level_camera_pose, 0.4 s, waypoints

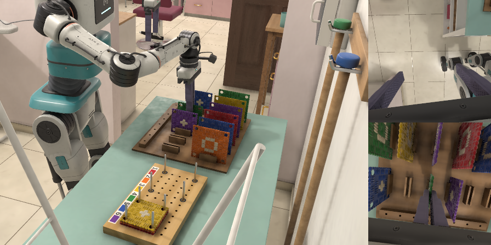R 62 683 1372, 8 100 -3, -34 0 -94, 5. L -118 554 1850, 0 100 0, -17 0 -99, 128. Base. Camera 775, 3 48 88, 100 -6 0
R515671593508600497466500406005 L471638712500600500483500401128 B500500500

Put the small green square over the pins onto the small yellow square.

R515653591510599494468497405000
